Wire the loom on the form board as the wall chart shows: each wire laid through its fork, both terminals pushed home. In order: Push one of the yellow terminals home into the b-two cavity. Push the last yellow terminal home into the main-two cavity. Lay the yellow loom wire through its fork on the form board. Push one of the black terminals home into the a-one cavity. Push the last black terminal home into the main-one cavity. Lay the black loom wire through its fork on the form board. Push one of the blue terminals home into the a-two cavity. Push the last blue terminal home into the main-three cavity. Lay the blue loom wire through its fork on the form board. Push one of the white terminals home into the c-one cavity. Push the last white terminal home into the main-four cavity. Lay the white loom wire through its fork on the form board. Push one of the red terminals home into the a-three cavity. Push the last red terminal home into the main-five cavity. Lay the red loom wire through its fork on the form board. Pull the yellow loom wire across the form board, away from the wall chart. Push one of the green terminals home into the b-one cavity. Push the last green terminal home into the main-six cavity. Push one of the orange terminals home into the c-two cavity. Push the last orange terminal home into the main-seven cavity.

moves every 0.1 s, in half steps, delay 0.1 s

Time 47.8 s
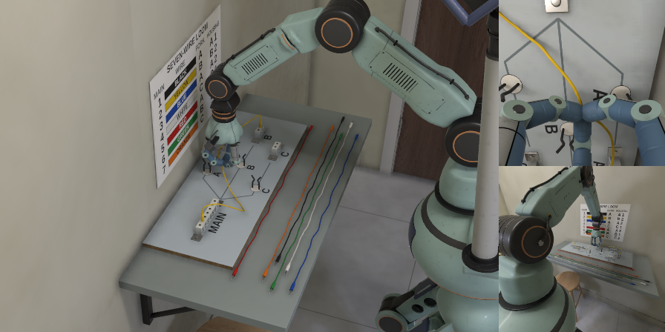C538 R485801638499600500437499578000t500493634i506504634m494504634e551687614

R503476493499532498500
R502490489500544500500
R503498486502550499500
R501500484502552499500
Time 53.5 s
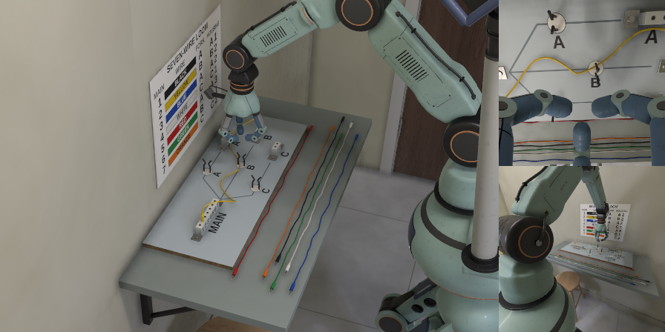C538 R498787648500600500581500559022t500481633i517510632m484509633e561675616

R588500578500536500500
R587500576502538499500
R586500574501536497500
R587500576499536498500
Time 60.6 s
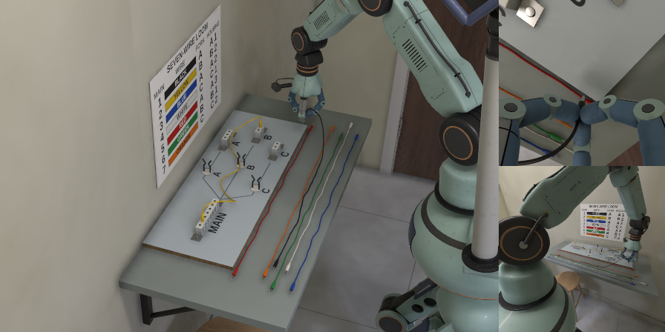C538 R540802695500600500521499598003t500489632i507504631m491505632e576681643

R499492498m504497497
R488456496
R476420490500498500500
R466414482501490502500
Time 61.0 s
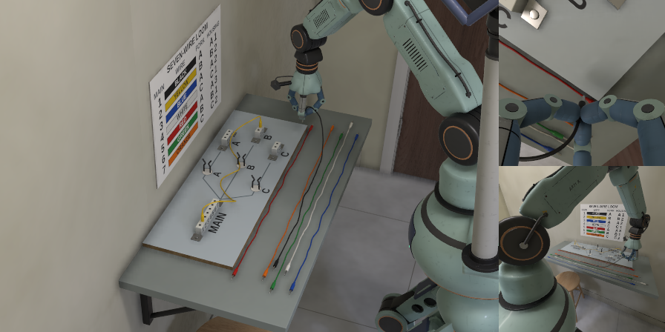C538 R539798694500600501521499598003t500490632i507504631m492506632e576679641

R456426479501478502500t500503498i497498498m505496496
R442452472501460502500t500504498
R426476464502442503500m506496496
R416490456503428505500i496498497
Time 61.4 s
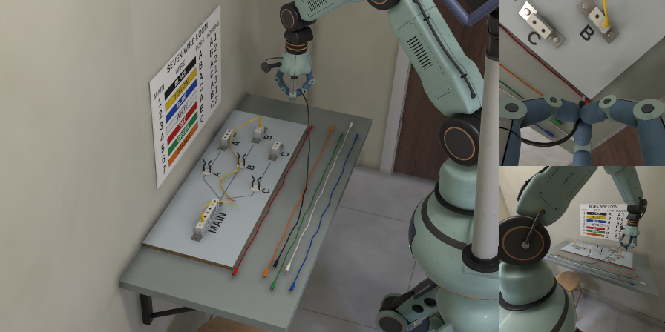C538 R529782689499600502503498600003t500490632i507504631m492506632e577672634

R412498454503420505500
R410502455503420505500t500505497
R410502455505420504500
R413500456508420504500
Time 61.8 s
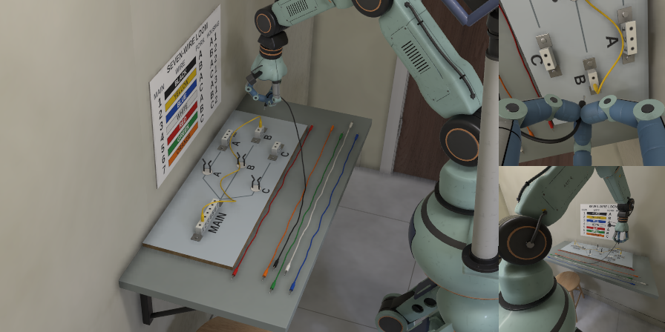C538 R509781679495600503448495585003t500490632i507504631m492506633e570675629

R417504458508424504500
R431518470506438505500
R448534488503454505500
R469552507502474503500
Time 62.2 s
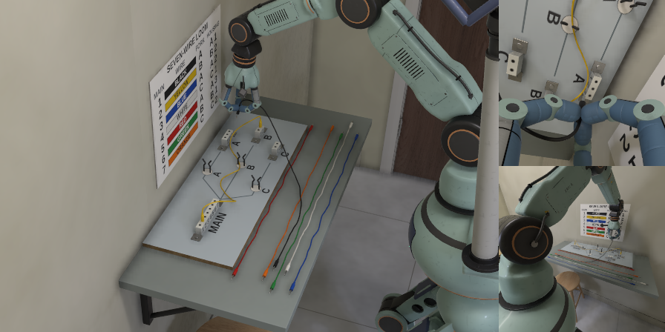C538 R492783670490599504411489544003t500490632i506504631m492506633e562680626

R485560517501490502500
R495540513
hold
R501500502
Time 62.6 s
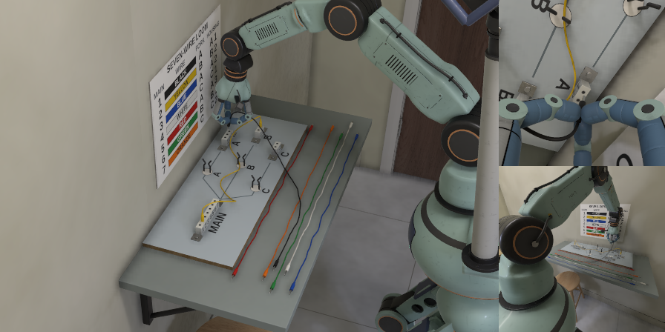C538 R487794672489599504406488532003t500490632i506504631m492506633e557688629

hold
R499502503
R497514507
R498528511
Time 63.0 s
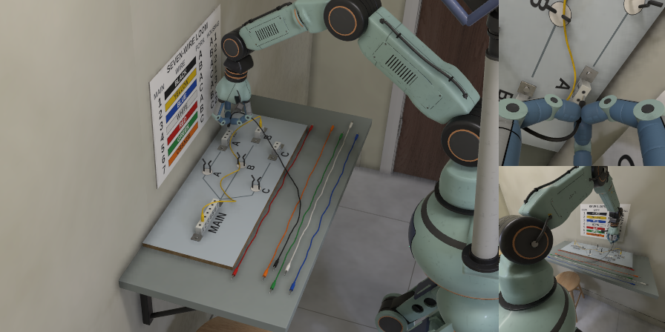C538 R487794673488599504406488533003t500490632i506504631m492506633e557689629

R495532513
R493530515
R495522513
R497516509
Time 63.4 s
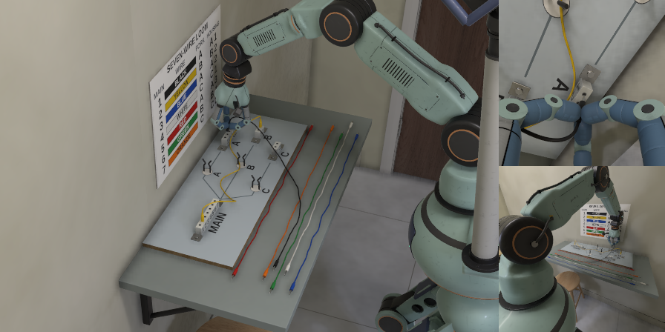C538 R486800676489599504406488533003t500490632i506504631m492506633e555694632

R496512505
R494510502
R491506497
R489506495
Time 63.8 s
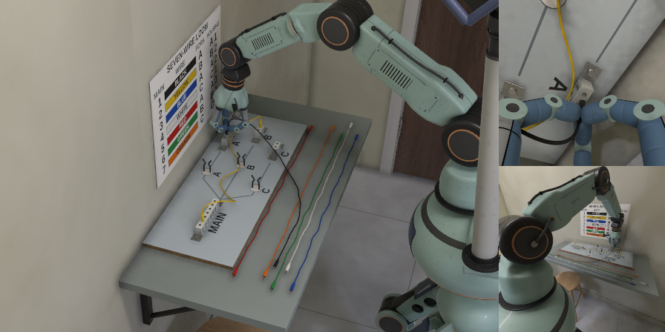C538 R485803677488599504406488533003t500490632i506504631m492506633e554697633

R491506497
hold
hold
hold
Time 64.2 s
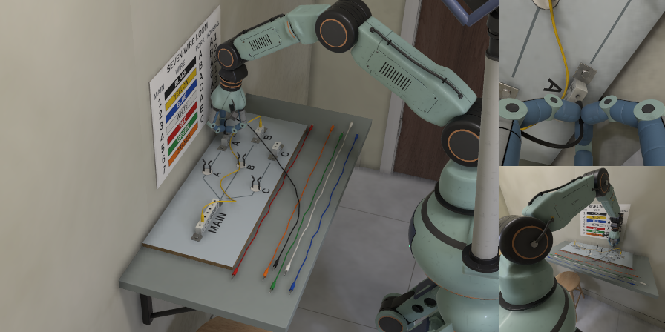C538 R483803676488599504406488533003t500490632i506504631m492507633e553698633

hold
R499506498t500507496i493495495m509492493
R498508497i492494494m510492492
R499510496t500508495m510492491
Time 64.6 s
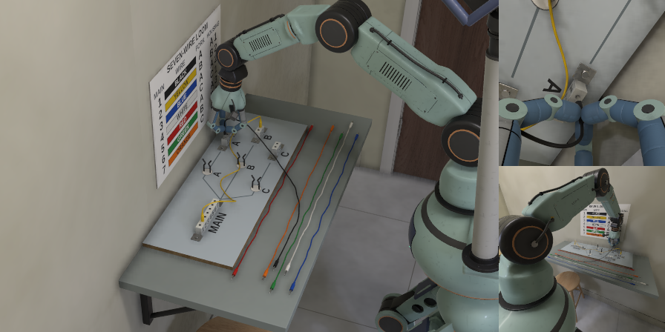C538 R483803676488599504406488533003t500490632i506504631m492507633e553698632

R503510498i491494493
R503510501
R501508504
R498510504
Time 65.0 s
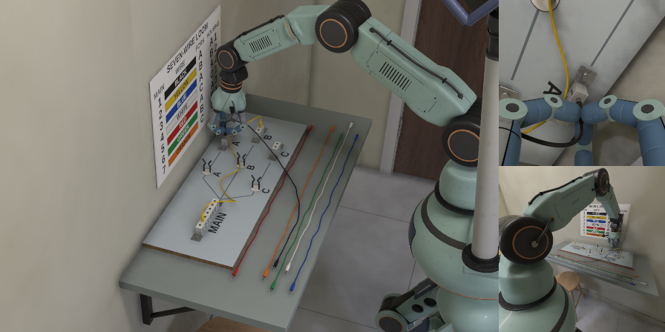C538 R483804676488599504406488533003t500490632i506504631m493507633e553698632

hold
R497512502
R498514501
hold
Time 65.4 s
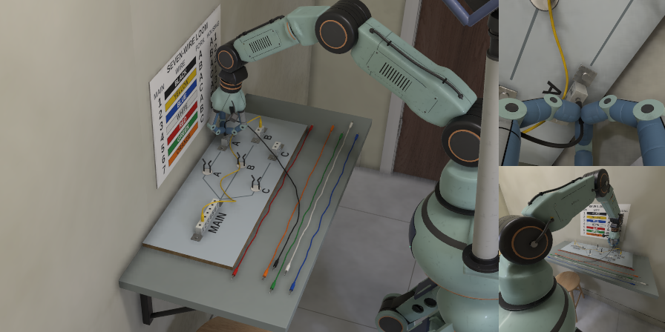C538 R483804676488599504406488533003t500490631i506504631m493507632e553698633

hold
R498510501t500512492i486492488m515489486
R498506501t500515489i482489483m519486481
R498502501t500516489
R498500501i482489482m520486480
R499502498
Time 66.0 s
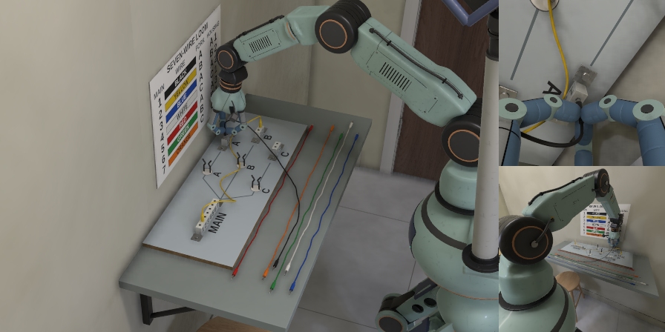C538 R483804676489599504406488533003t500490632i506504631m493507633e553698632

hold
R500504500
R501506502
R501508504
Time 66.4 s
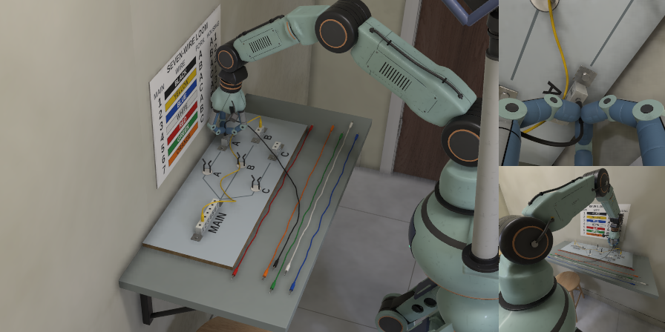C538 R483804676488599504406488533003t500490632i506504632m493507633e553698632

R498510504
R497512502
R497516499
R498524501
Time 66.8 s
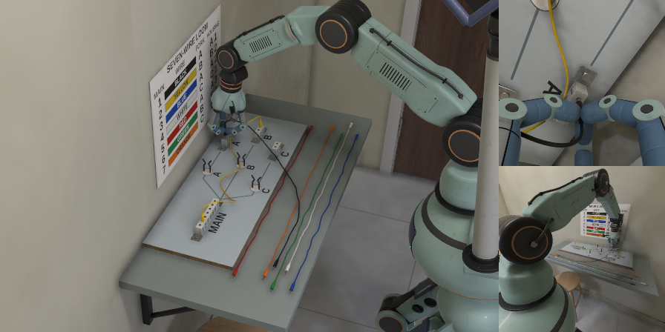C538 R483804676488599504406488533003t500490632i506504631m493507633e553698633

R498532501
R500532500
hold
R498530501
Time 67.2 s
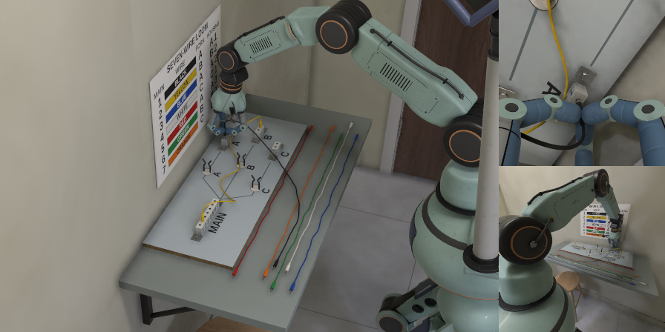C538 R483804676488599505406487533003t500490630i507505631m493507632e553699633

hold
R498528501
R498516501
R498502501
R498500501
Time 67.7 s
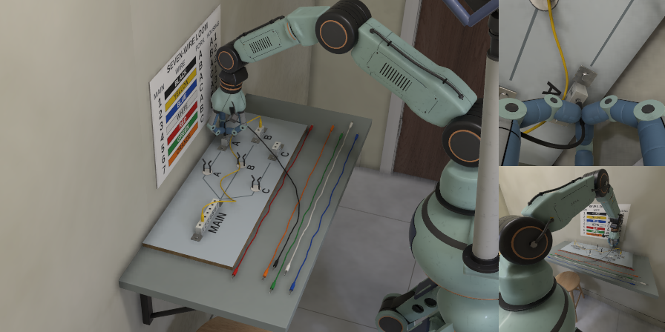C538 R483804676488599504406487533003t500490631i506505631m493507633e553699633

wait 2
R498500501
hold
R499500498
R501502497
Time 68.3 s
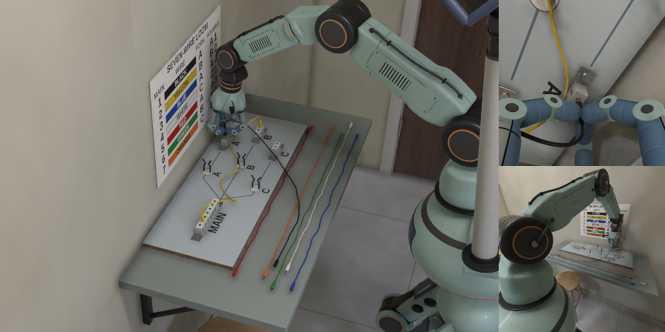C538 R483804676489599504406488533002t500490632i506504632m493507633e553698632

R503504501
R504504502
R501506504
R499506506
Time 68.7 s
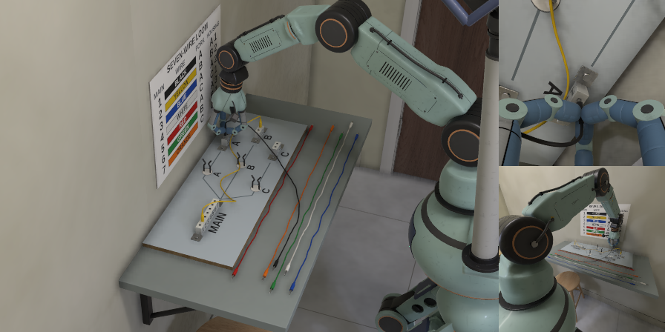C538 R484804676488599504406487533003t500490632i506504632m493507633e553698632

R498508504
R495510503
R497514502
R498518501
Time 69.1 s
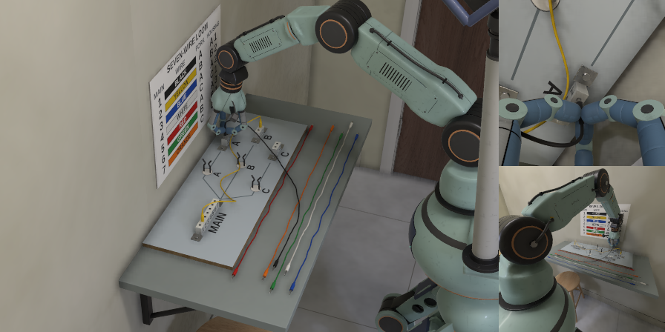C538 R483804676488599504406488533003t500490632i506504631m493507633e553698633

R500528500
R500536500
R500536500
hold
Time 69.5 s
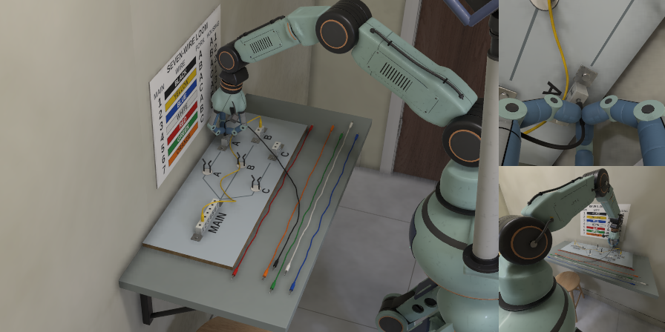C538 R483804676488599505406487533003t500491630i507505631m493508633e553698633

hold
R498516501
R498502501
R498500501
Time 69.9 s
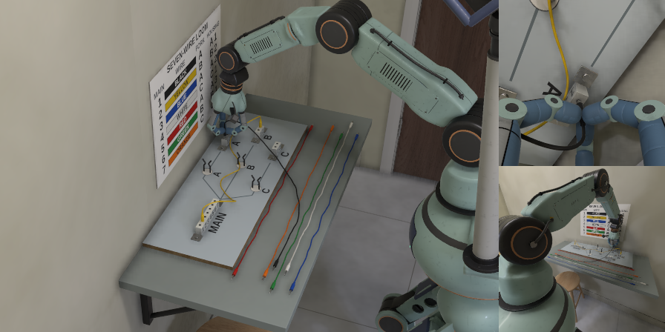C538 R484804676488599505406487533003t500491630i506505631m493508632e553698633

hold
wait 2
Rt500514491i483489484m518486482
Rt500507496i492494492m509492490
Rt500498500i503501499m498498497
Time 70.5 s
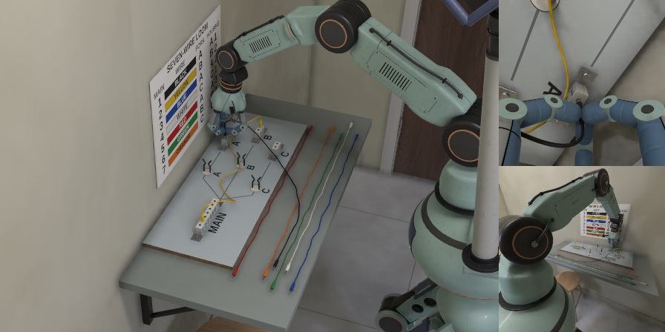C538 R483804676488599504406488533003t500490631i506505632m493507633e553698632

Rt500495501i507503501m494501499
Rt500494501i508504501m493501500
Rt500495502i506503502
Rt500498501i502501501m498501501
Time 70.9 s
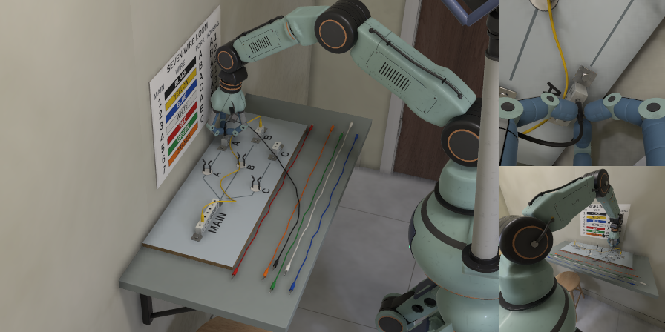C538 R483804676488599504406488533012t500486632i512507632m488507632e553698633

hold
R501498502t500501499
R501494502501498497500
R501494502499498496500t500501500
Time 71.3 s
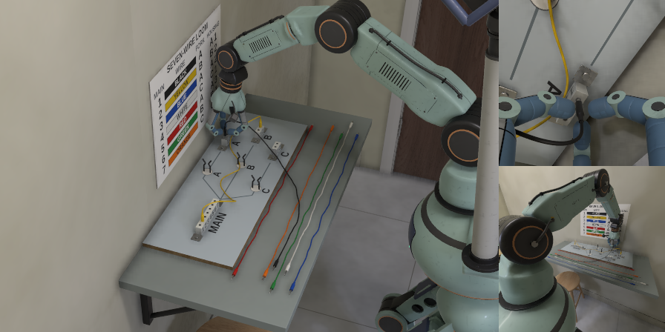C538 R483804676489599504406488532016t500484633i514508633m486508633e553698633

R501498502499500498500
hold
R500500500
hold
Rt500505500i495498500m504497500
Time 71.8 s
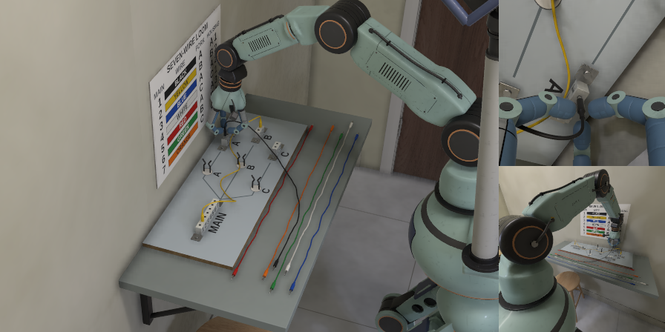C538 R484803676490599504406489532015t500485633i514508633m486508633e553699633

hold
Rt500505500i495497500m504497500
Rt500505500i495497500m505498500
Rt500500499i498498500m505498500
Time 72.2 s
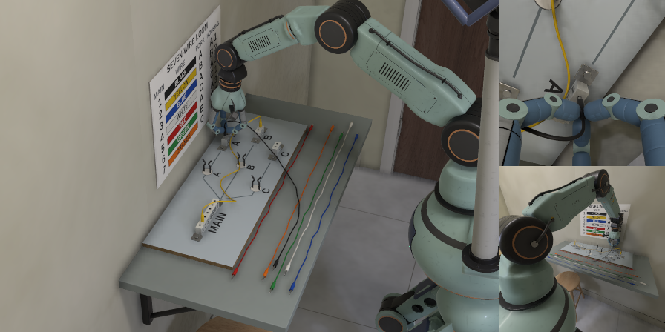C538 R484803676490599504406489532006t500490633i509506633m490505633e553699633

Rt500499499i500500499m505498500
Rt500502499i498498498m501499499
R500500500t500509495i490494492m508495492
Rt500513492i484490487m514492487
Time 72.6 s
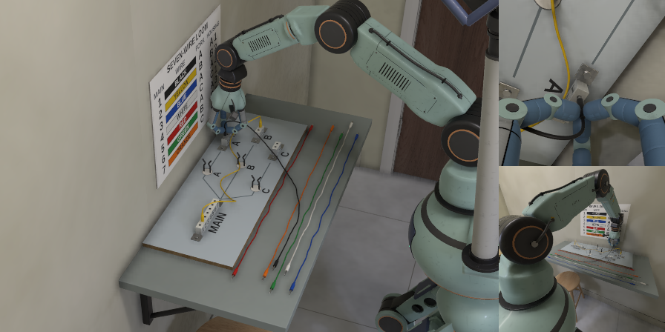C538 R484803676490599504406489532003t500490633i509505633m493504633e553699633

Rt500513491i483490486m514492487
hold
Ri483490485
hold
Rt500515489i481489483m516491484
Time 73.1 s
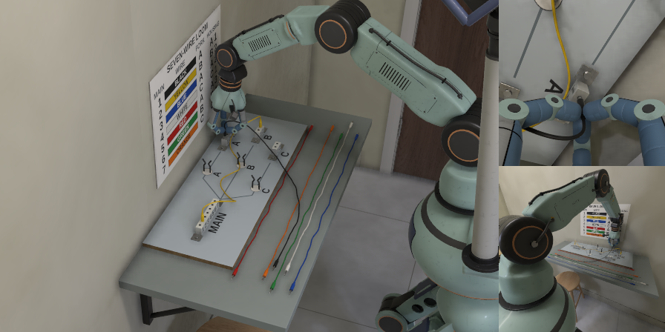C538 R484803676490599504406489532002t500490633i508505633m493504633e553698633

R498502501t500516488i480488481m518490482
Rt500517486i478487478m520488479
R498508501
R498518501
R500526500
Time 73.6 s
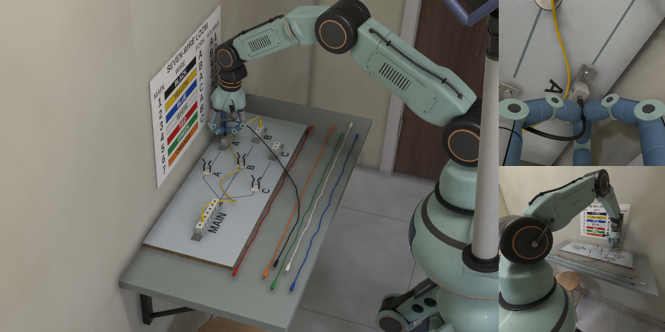C538 R484803676490599504406489532002t500491633i508506633m493504633e553699633

R500534500
R498536501
hold
R498524501
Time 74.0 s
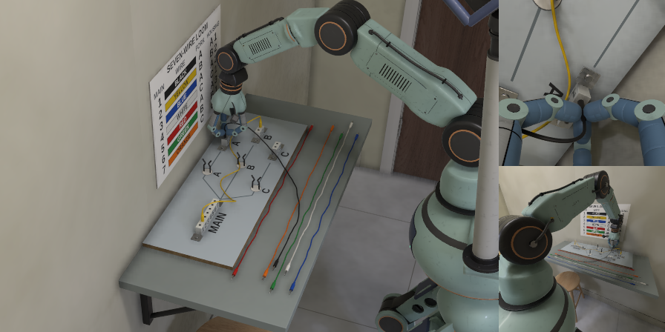C538 R484805676489599504406489532002t500490632i508506633m493504632e553700633

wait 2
R498510501
R498496501
R498494501
hold
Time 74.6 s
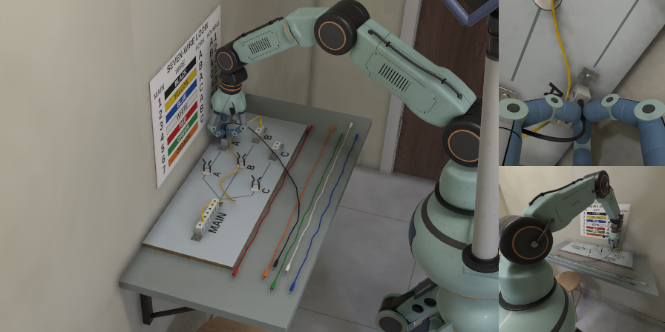C538 R484805676490599503406489532002t500491632i508506633m493504633e553699633

hold
Rt500515489i480488481m518490482
Rt500506494i490493490m508495491
Rt500495499i503501497m496502498
Rt500492500i507504499m491505500
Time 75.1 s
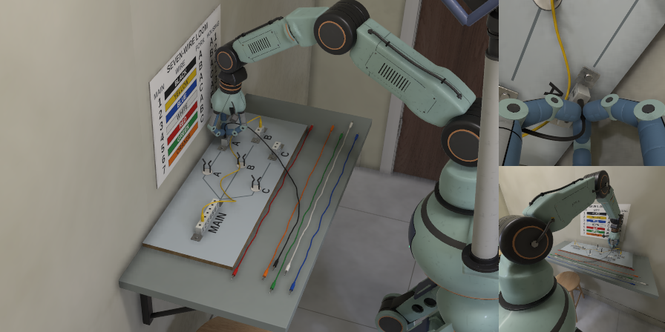C538 R484805676490599504406489532002t500490633i508505633m493504632e553699633

Rt500491501i509505500m490506501
Rt500495501i506503501
Rm497502501
hold
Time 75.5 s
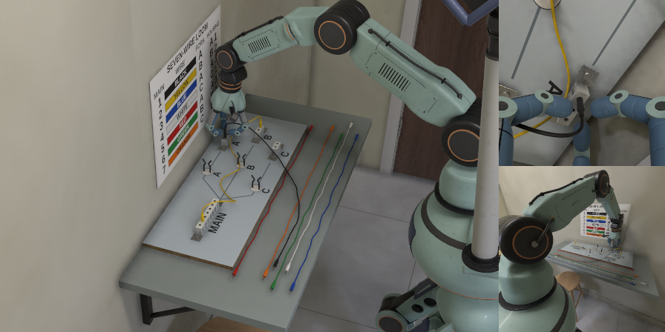C538 R484804676490599504406489532021t500481633i516509632m484509632e553699633

R501480494t500501500m501500500
R504442485
R511424463
R518432439499500498500
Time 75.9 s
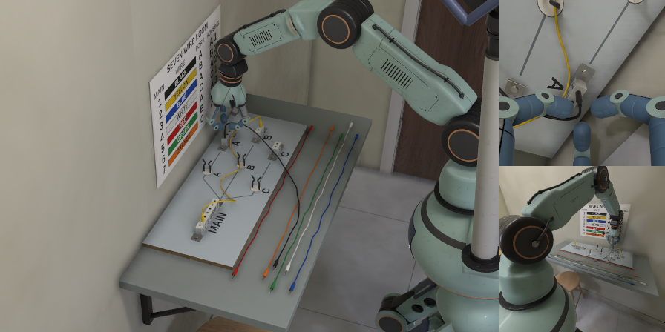C538 R484796674489599504406489532020t500482633i516509632m484509633e554695631

R522452416
R527476399499500496500
R530492389498500494500
R532498388
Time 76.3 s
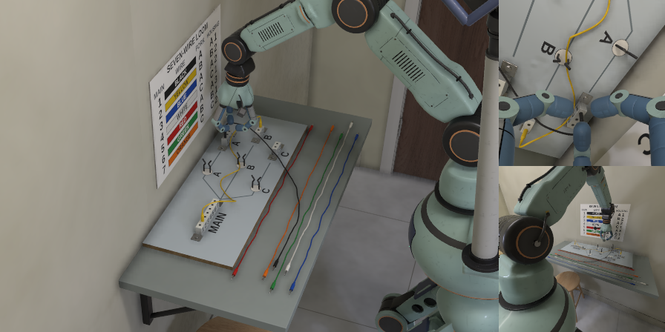C538 R490788654491600504406490532020t500482633i516509632m485509633e560679621

R532500385498502497500
R532500385497500495500
R532500385497500495500
R532500385497500495500
